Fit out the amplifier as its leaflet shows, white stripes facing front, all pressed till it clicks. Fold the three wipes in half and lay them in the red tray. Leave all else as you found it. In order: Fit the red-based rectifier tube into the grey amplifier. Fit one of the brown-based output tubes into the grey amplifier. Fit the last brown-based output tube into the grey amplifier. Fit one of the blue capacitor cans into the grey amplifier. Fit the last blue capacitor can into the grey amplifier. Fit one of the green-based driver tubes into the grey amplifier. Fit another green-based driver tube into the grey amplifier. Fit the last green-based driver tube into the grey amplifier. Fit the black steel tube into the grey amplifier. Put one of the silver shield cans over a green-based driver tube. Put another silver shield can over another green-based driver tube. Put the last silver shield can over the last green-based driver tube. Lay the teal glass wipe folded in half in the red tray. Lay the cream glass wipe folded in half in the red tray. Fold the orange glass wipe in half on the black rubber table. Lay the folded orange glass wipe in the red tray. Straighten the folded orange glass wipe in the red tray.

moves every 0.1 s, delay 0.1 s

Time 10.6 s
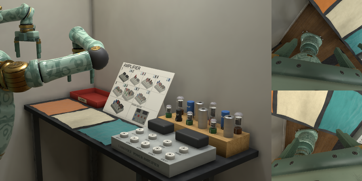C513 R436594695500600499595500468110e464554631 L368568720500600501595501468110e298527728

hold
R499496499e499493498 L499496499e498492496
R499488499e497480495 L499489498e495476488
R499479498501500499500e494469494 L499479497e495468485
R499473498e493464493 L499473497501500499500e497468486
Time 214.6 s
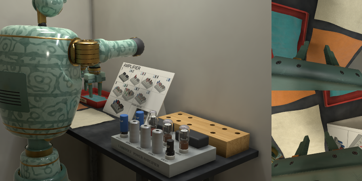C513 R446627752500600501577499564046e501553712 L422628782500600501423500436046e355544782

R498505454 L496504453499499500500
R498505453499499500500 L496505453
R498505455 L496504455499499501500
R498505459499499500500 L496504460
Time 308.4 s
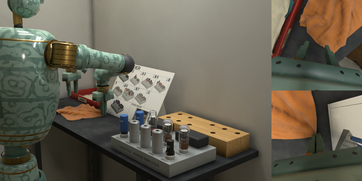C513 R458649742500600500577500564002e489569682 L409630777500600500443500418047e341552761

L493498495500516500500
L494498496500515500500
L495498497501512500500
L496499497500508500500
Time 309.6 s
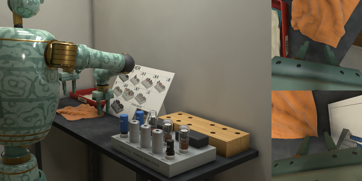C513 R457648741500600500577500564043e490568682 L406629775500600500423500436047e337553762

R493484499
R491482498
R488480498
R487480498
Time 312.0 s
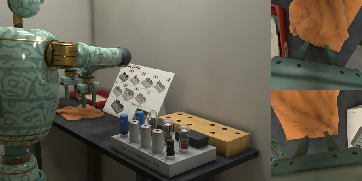C513 R438639738500600500583500555046e485562688 L410637773500600499419499441047e342559760

R500511502500504500500 L505513497501502500500
R500512501500504500500 L505514498501503500500
R499512501 L503514499
R500512500 L501514499
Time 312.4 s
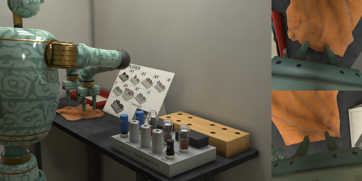C513 R439643739500600500586500551046e485564689 L412642773499600500417500444047e345562759

R500512500 L501514499
R500512500 L500514499
R500511500 L500513500
R500510499 L500512500
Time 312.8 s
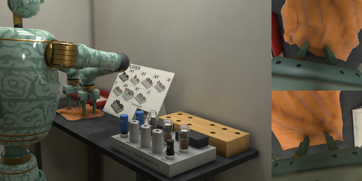C513 R438649739500600500586500551046e483568689 L412648773499600500417500444047e346566758

R500507500 L500508500
R500504500 L500504500
hold
L500502500
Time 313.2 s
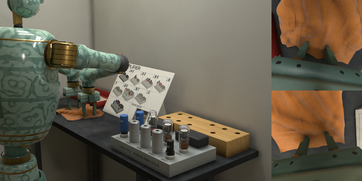C513 R439651739500600500586500551046e483570689 L412651773500600500417500444047e347568757

hold
L499502499500500500497
L500502499500500499490
L500502500500499499490
L500502500500499500509
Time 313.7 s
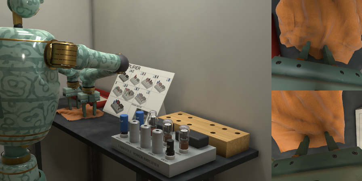C513 R439651739500600500586500551046e483570689 L412651772500600500417500444037e347568757

L500502500500500500500
hold
L500502500
R500502500500500499497 L500502500500500499497
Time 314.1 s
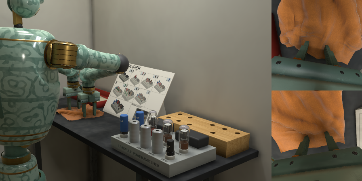C513 R439651739500600500586500551046e483570689 L412651773499600500418500443046e347568757

R500502500500500499496
R500502500
R501502500501500500497 L500502500500500500497
hold
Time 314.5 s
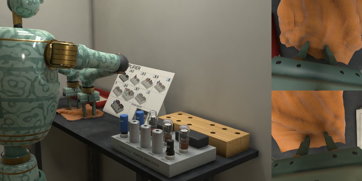C513 R438651739500600500586500551040e483570689 L412651772500600500418500443040e347568757

R501502500500500499497 L501502501500500500497
hold
R501502501500500499497 L500502500500500499497
hold
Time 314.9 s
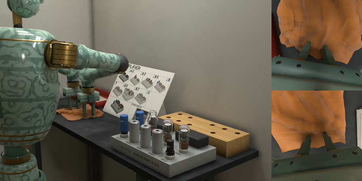C513 R438651739500600500586500551034e483570689 L412651772500600500417500444035e347568757

R502502501501500500497 L500502500500500500497
hold
R502502500500500499497 L501502501500500500497
R501502500500500499500
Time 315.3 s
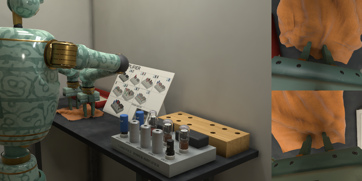C513 R438651739500600500586500551029e483570689 L412651772499600500417499444029e347568757

R501502500500500499497 L500502500500500499497
hold
R502502500500500499497 L500502500500500500497
hold
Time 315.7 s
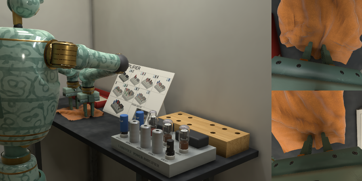C513 R438651739500600500586500551024e483570689 L412651772500600500417500444024e346568757

R502502500500500500497 L500502500500500500497
hold
R501502500501500499497 L500502500500500500497
hold
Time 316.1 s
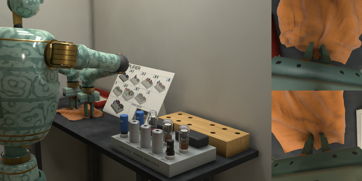C513 R438651739500600500586501551019e483570689 L412651772499600500417500444019e347568757

R501502500500500500497 L500502500500500499497
hold
R501502500500500499497 L500502500500499500497
R501502500500500499500 Le502497500
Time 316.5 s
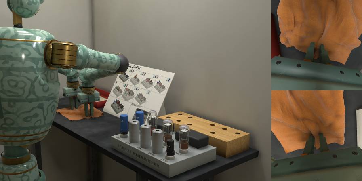C513 R438651739500600500586500551013e483570689 L412651772500600500417500444014e346568757

R501502500500500500497 L501502501500500500497
hold
R501502500500500500497 L500502500500500500497
hold
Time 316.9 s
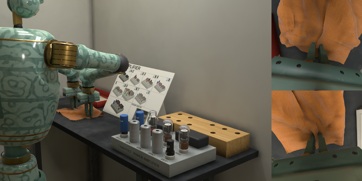C513 R438651739500600500586500551008e483570689 L412651772499600500418500443006e347567757

L501502500500500499497
hold
hold
L501502501500500500500
hold
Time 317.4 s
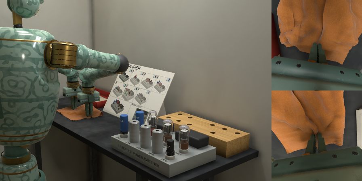C513 R438651739500600500586500551008e483570689 L412651772500600500418500443002e347567757

hold
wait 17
R501502500500500499497
hold
hold
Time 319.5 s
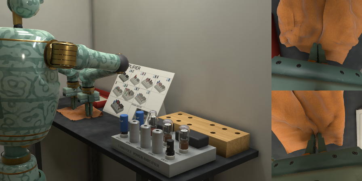C513 R438651739500600500586499551005e483570689 L412651772500600500418500443002e347568757

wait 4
L500502500500500500540
L500502500500500500540
L500502500500500500533
L500502500
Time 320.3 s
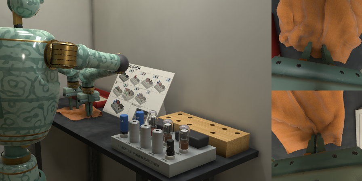C513 R438651739500600500586500551005e483570689 L412651773500600500418500443046e347567757

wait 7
L499503500
hold
hold
hold
L499503500499500500497
hold
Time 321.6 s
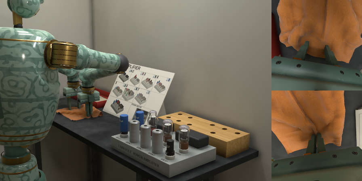C513 R438651739500600500586499551005e483570689 L412651773499600500418499443046e347568757

L499503500500500500497
hold
L500503500500500500497
hold
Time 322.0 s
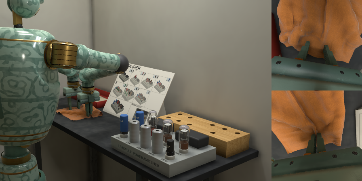C513 R438651739501600500586499551005e483570689 L412651773499600500418499443039e347568757

L500503500500500500497
hold
L500503500500500500497
hold
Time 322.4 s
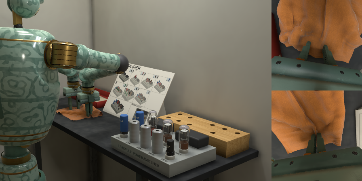C513 R438651739501600500586499551005e483570689 L412651773499600500418499443034e347568757

L500503500500500500497
hold
L499503500499500500497
hold
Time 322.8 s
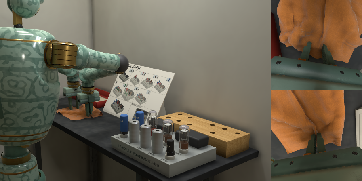C513 R438651739501600500586499551005e483570689 L412651773499600500418499443029e348568757

L499503500500500500497
hold
L499503499500500500497
hold
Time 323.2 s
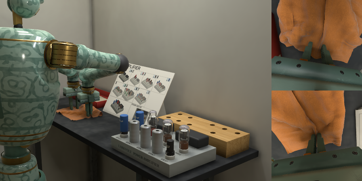C513 R438651739501600500586499551005e483570689 L412651773499600500418499443024e347568757

L500503500500500500497
hold
L500503500499500500497
hold
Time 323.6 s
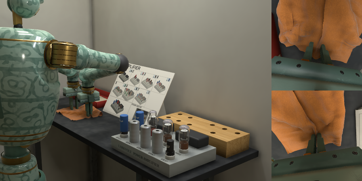C513 R438651739501600500586499551005e483570689 L412651773499600500418499443019e347568757

L500503500500500500497
hold
L500503499500500500497
hold
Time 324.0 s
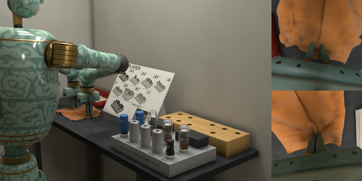C513 R438651739501600500586499551005e483570689 L412651773499600500418499443017e347568757

L500503500499500500497
hold
L499503500500500500497
hold
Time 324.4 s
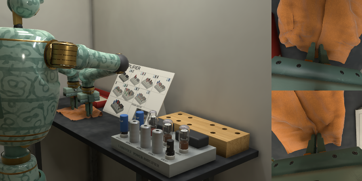C513 R438651739501600500586499551005e483570689 L412651773499600499418499443008e347568757

L500503500500500500497
hold
L500503500
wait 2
L500503500500500500496
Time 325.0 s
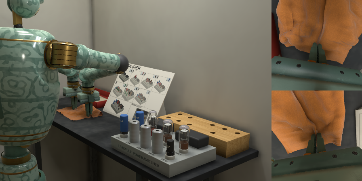C513 R438651739501600500586499551005e483570689 L412651773499600500418499443002e347568757

hold
hold
L500503500499500500508
hold
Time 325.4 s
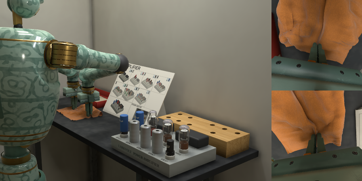C513 R438651739501600500586499551005e483570689 L412651773499600500418499443002e347568757

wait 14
L500503500500500500505
hold
hold
hold
hold
R500500500500499501500 L500500500
R500497499500498500500 L500497500500499500500
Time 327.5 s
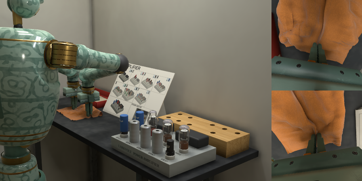C513 R438651739501600500586499551005e483570689 L412651773499600500418499443002e347568757

R501493499500496500505 L500492500500498500500
R500491499500494500505 L499488500500497500500
R500485499500493500505 L499484500500496500500
R500481499500492500500 L499481499500496500500
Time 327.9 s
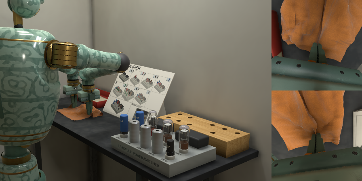C513 R439646739500600501582499558002e484567688 L412647773499600500420499440002e346565758

R500480499499494500500 L499479499500497500500
R499479500500497500500 L498480500500498500500
R499480500500499500500 L498480500
R499480500500499500500 L498480500
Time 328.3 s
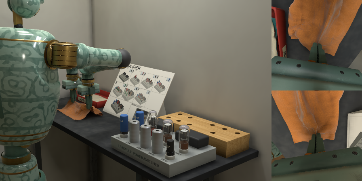C513 R439639739500600501578499562002e485563688 L411639773500600500422500437002e344561759

R499481499 L499480500
R500480500 L498480500500499500500
R500480500 L498480500
R499480500500499500500 L498480500e497485501
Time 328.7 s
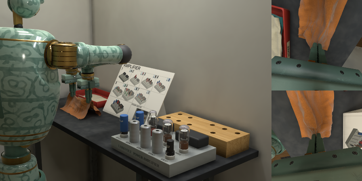C513 R439631739500600501578500563002e486558688 L411631773500600500423500437002e342556760

R499481499 L498480500e497485501
R498481499 L498480499e497486501
R498480499 L498481499
R498479500 L498480500
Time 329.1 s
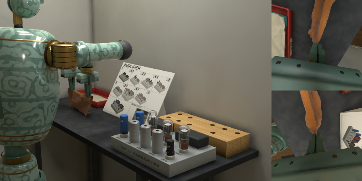C513 R438623739500600501577499564002e487553688 L410623773500600500423500437002e341550761

R498480500 L497481500
R498481500 L497480500
R498481500 L497480500
R497481499 L498480500
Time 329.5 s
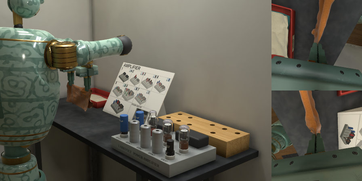C513 R437615739500600501577499564002e487548688 L409615773500600500423500437002e339545761

R498483499 L498483500
R498486500 L498486500
R499489500 L499489500
R499492500 L499492500
